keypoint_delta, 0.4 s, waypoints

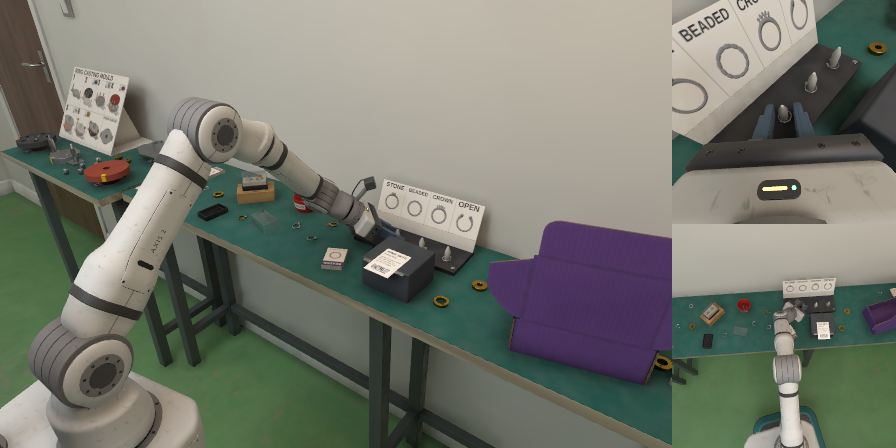R 130 613 1001, 81 58 9, 11 0 -99, 27. Base. Camera 1442, -2 50 87, 100 3 0

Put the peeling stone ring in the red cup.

R497494500499500511502500489
